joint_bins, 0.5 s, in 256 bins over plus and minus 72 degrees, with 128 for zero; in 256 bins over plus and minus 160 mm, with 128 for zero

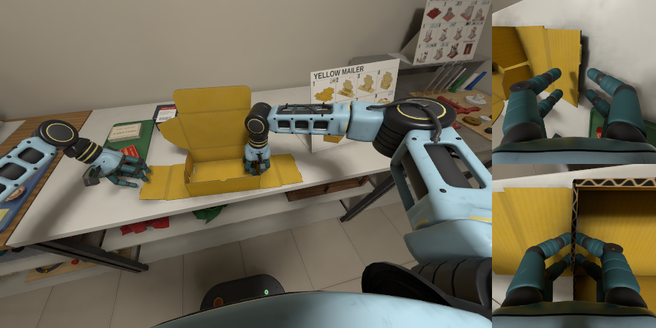R joints 94 33 -105 93 92 -77 -28, 490 -117 19, 1 0 -100, 4 100 0, 0, tips 18 -8 130, 19 6 130, -19 7 130, -19 -6 131. L joints 62 60 -62 83 103 -84 -74, 508 285 43, -2 -47 -88, 4 88 -47, 36, tips 19 26 131, 19 -26 131, -19 -26 131, -19 26 131. Torso joints 607. Base. Head -10 50. Camera 126 -13 503, 63 -12 -77, -18 -98 0

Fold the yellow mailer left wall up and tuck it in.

128 128 128 128 128 128 128 0 128 133 125 128 122 124 128 121 123 128 135 123 126 127 127 130 127 131 130 82 128 128 128 128 128 128 128 128 128 128 128 128 128 128 128 128 128 128
